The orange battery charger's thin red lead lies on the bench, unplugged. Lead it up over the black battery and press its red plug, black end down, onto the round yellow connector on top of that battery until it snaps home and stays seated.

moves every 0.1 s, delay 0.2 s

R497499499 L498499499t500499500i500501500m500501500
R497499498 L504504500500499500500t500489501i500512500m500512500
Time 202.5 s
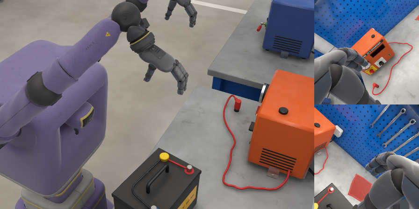C539 R507644447501600500590500457082t517489604i526592607m507592607e427645441 L523655559500600500410500544082t517511604i526408607m507408607e478663618

R495499497 L515512502500498500500
R493500494 L526521503500497500500i500511500m500511500
R491500490 L533528504500497500500t500494500i500504500m500504500
R488499486 L536533504500496499500t500493501i500503500
R485499484 L537534504500496499500t501480500i500512499m500506500
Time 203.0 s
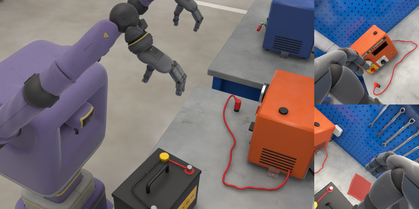C539 R506644445501600500590500457082t517489604i526592607m507592607e426645439 L531663560499600500409499541064t517500605i526421607m507421607e480666619

R482499482 L536534505500496500500t500492500i500505500m500503500
R481499480 L536534505500496500500t500504500i500499500m500499500e507509497
R480499478 L536535504500495499500
R479499478 L535535504500495499500m500498500
R478499477 L535536504501496499500
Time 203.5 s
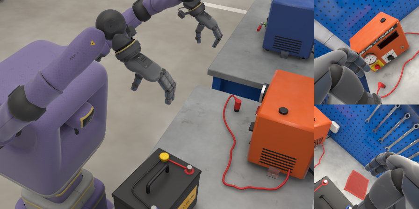C539 R498644436501600500590500457082t517489604i526592607m507592607e420645426 L552682563499600500406499534051t517491606i526424607m507424607e484673619

R478499476e483502478 L534536504501496499500
R478499475e482502480 L533536504500496499500
R478499476 L532537504500496500500
R480499477 L532539505500496500500
R481499478 L531539504500496499500
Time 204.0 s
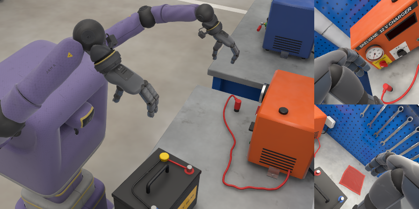C539 R487644423501600500590499457082t517489604i526592607m507592607e410646413 L571703565500600500404500526057t517496606i526423607m507423607e490679615

R481499480 L528541504500496499500e515511481
R482499482 L526542503500496499500e514511480
R485498485 L524543503500495499500
R488499487 L521545503500495499500
R491499490 L514540502500496499500
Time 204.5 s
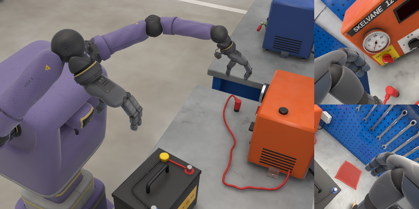C539 R478644412501600500590499457082t517489604i526592607m507592607e403649404 L588726567500600500402500519057t517496606i526423607m507423607e497685606

R493499494 L506531501
R495498497 L501518500500499500500
L499506500500499500500
R498499500
L498498500
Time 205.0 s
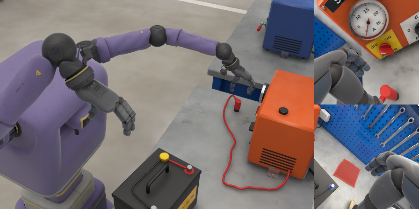C539 R475644409501600500590500457082t517489604i526592607m507592607e400650402 L594743568500600500401500514057t517496606i526423607m507423607e501693600

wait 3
R497498500 L497497500
L497496500
hold
L498498500
hold
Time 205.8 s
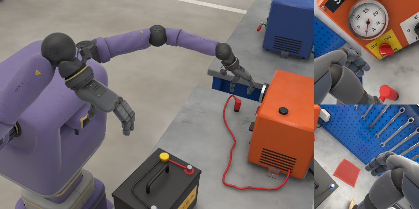C539 R475643409501600500590500457082t517489604i526592607m507592607e399650402 L593743568500600500401500514057t517496606i526423607m507423607e501693600

L498500500t500499500i500503500m500503500
L498511499t500498500i500505500m500505500
L498526498
L499533498t500498500i500505500m500505500
L499532499t500498500i500505500m500505500
L498526500t500498500i500505500m500505500e503510492
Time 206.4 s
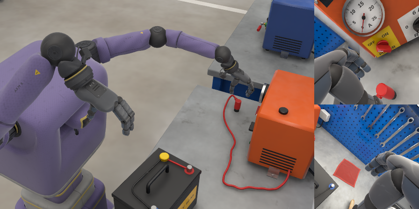C539 R474643409501600500590500457082t517489604i526592607m507592607e399650402 L593749567500600500401500514052t517495606i526427607m507427607e501696600

R498499500 L498519500t500498500i500505500m500505500
L498511499t500497500i500505500m500505500
L498507500i500505500m500505500
L499502500t500497500i500506500m500506500
Lt500496500i500506500m500506500
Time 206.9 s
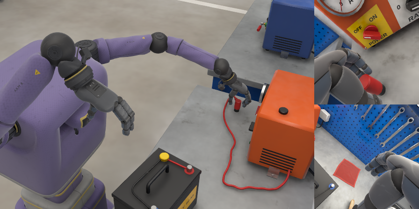C539 R474644409501600500590500457082t517489604i526592607m507592607e399650401 L593762567500600500401500514042t517492606i526435607m507435607e502701598

Lt500496500i500506500m500506500
Lt500495500i500506500m500506500
Lt500494500i500506500m500506500
Lt500494500i500506500m500506500
Lt500493500i500506500m500506500
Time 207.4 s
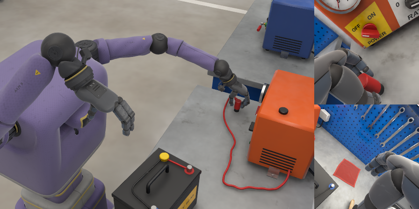C539 R475644409501600500590500457082t517489604i526592607m507592607e399650401 L593763567500600500401500514027t517487606i526444607m507444607e502701597

Lt501485497i500509496m500505498
Lt503468488i500519489m500510494
Lt505455477i500528481m500516491
Lt505456477i500529480m500517491
Lt506455477i500531480m500519491
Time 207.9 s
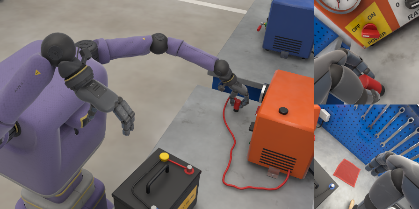C539 R475644409501600500590500457082t517489604i526592607m507592607e399650401 L593763567500600500401500514019t517482606i526448607m507448607e502701597

hold
hold
Lt506455476
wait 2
L495492496
L491483490
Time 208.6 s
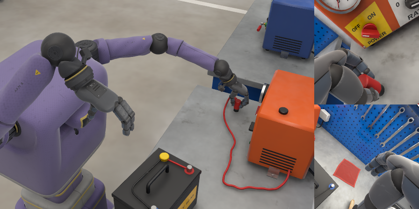C539 R475644409501600500590500457082t517489604i526592607m507592607e399650401 L593763567500600500401500514017t517481606i526448607m507448607e502701597

L486471483500498500500
L481462477500496500500
L479457474500495500500
L479457473500494500500e498477499
L479457472500494500500e499477495
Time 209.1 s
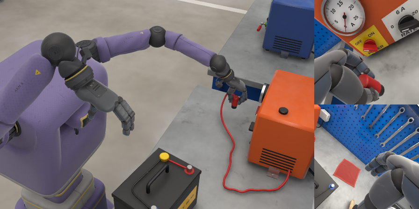C539 R475643409501600500590500457082t517489604i526592607m507592607e399650401 L587751559500600500400500510017t517481606i526448607m507448607e500695601

L478457472500494500500e500480493
L477459471500494500500e500481490
L477461470500494500500e500480487
L476463468500494500500
L474466467500494500500
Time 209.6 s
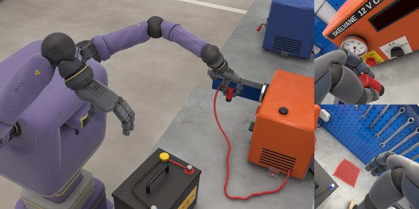C539 R475643409501600500590500457082t517489604i526592607m507592607e399650402 L576729544500600500400500498017t517481606i526448607m507448607e499683600

L473467465500494500500
L472470464500494501500
L471473462499494501500e500479471
L471476462499493500500
L470479461500493500500
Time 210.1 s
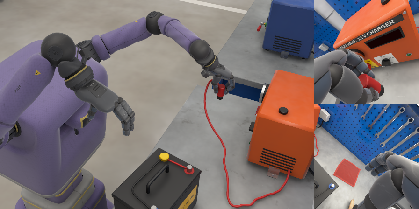C539 R475644409501600500590500457082t517489604i526592607m507592607e399650402 L562712526500600500401500487017t517481606i526448607m507448607e500673591

L469483460500494500500
L469485459500494500500
L468487459500494500500e495489461
L467491459499494500500e493489459
L468493459499494500500e491491458
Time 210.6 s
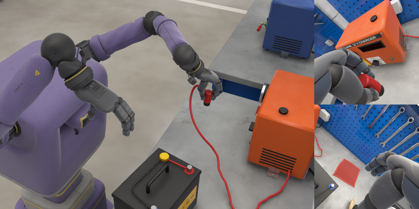C539 R475644409501600500590500457082t517489604i526592607m507592607e399650401 L546703504500600501403500475017t517481606i526448607m507448607e499665573

L468496458500494500500
L468498458500494500500
L468499459500494500500
L468498459499494500500
L467499459499494500500
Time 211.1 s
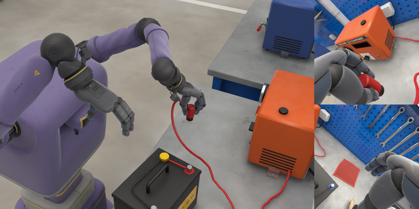C539 R474644408501600500590500457082t517489604i526592607m507592607e399650401 L529701481500600501407500464017t517481606i526448607m507448607e493660550

L468500459500494500500
L470508462500494500500
L473517466499495500500
L482522478499497500500
L492520491e499517487
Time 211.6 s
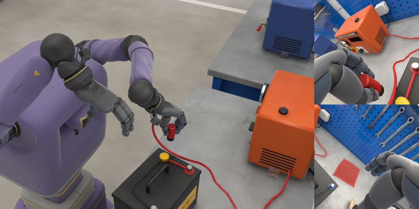C539 R474644408501600500590500457082t517489604i526592607m507592607e399650401 L512703459500600500412500453017t517481606i526448607m507448607e482664526

L498513499e504513495
hold
hold
L499498502500500499500
hold
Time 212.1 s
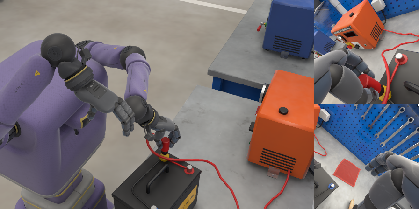C539 R474644408501600500590500457082t517489604i526592607m507592607e399650402 L509711454499600500413500451017t517481606i526448607m507448607e480671519

hold
L498499499500499500500
L496499496500497500500
L495500494500495500500
L496500494499493500500
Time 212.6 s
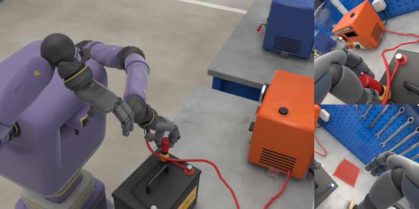C539 R474644408501600500590500457082t517489604i526592607m507592607e399650401 L509711453500600500413500450017t517481606i526448607m507448607e479671518

L498501499499494500500
L499502504500495500500
L501501508500497500500
L502500510
L502499510
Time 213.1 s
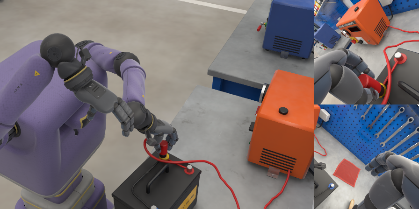C539 R474644408501600500590500457082t517489604i526592607m507592607e399650402 L507712452500600500419500441017t517481606i526448607m507448607e475674513

L502499507
hold
hold
hold
hold
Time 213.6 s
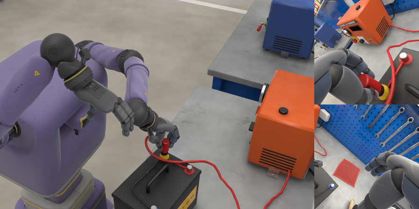C539 R474644408501600500590500457082t517489604i526592607m507592607e399650401 L509712454500600500419500441017t517481606i526448607m507448607e478673516

hold
hold
L500499503
L500499504t507455476i500531478m500520489
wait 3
L499500500499500499500
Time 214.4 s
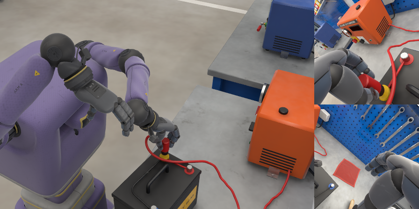C539 R474644408501600500590500457082t517489604i526592607m507592607e399650401 L509712455500600500419500441017t517481606i526448607m507448607e479673517

L498502500498500498500
L498503501
L499503502
L500502502
L500502503
L500502503
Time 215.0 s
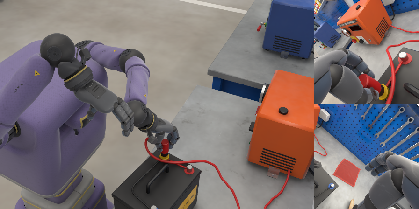C539 R474644408501600500590500457082t517489604i526592607m507592607e399650401 L509714455501600499419500441017t517481606i526448607m507448607e480673517

L500502503
L500505502
L500510501
L500515501
L499519501t506454475i500529480m500518491
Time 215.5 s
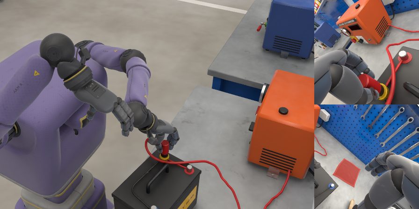C539 R474644408501600500590500457082t517489604i526592607m507592607e399650401 L509715455502600499419501441017t517481606i526448607m507448607e480674518

L500519501
hold
hold
L499510501
L499502501
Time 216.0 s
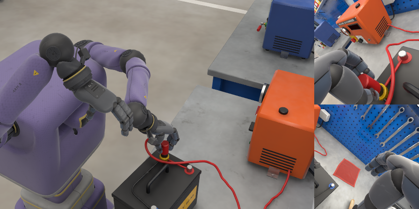C539 R474644408501600500590499457082t517489604i526592607m507592607e400650401 L509716455502600497419500441017t517482605i526449606m507449606e481675518

L499498501
L499496502
L499496502
hold
hold
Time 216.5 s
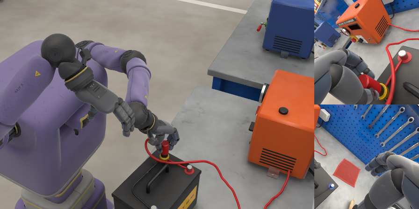C539 R475644408501600500590500457082t517489604i526592607m507592607e400650402 L509715455501600499419500441017t517482605i526449606m507449606e480675517

hold
L499497502500500500500t504462485i500523487m500514494
L499498502t501487497i500509496m500505498
L500499502t500501500i500499500m500499500
Lt500503500i500497500m500497500
Lt500504500i500495500m500495500
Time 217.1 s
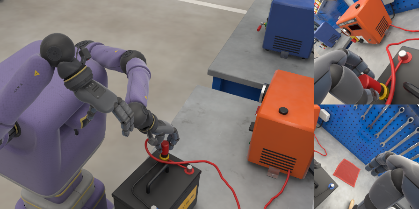C539 R474643408501600500590500457082t517489604i526592607m507592607e399650401 L509715455501600499419501441019t517483606i526448607m507448607e480674517

L499499502t500512499i500481499m500481499
L499498502t500523499i500472499m500475500
L499497502t500525498i500468500m500469500
L499493502t500516499m500478500
L498486502t500506499
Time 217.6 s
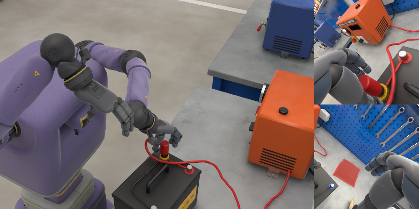C539 R474644408501600500590500457082t517489604i526592607m507592607e399650401 L509715455501600499419500441060t517501606i526425607m507425607e480674517

L498473502e489487495
L498461503
L496456506
L492457510
L487463518
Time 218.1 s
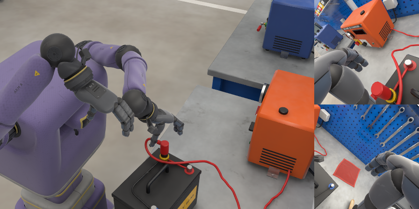C539 R474644408501600500590500457082t517489604i526592607m507592607e399650402 L508702455501600499419500441082t517511604i526408607m507408607e477669517

L482469525
L482479526
L484487522
L491494513
hold
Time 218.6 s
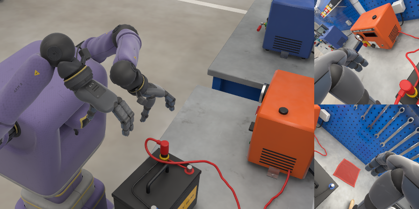C539 R474643408501600500590500457082t517489604i526592607m507592607e399650402 L501686465502600499419501441082t517511604i526408607m507408607e474654526

L499499502
hold
hold
hold
hold
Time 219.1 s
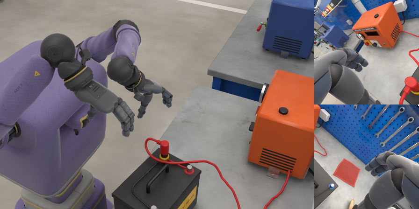C539 R474644408501600500590500457082t517489604i526592607m507592607e399650402 L500685467501600499419501441082t517511604i526408607m507408607e474652529

hold
hold
hold
hold
hold
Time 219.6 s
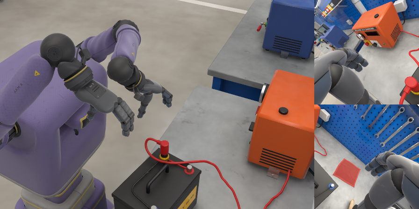C539 R474644408501600500590500457082t517489604i526592607m507592607e399650402 L500685467501600499419501441082t517511604i526408607m507408607e474652529

done
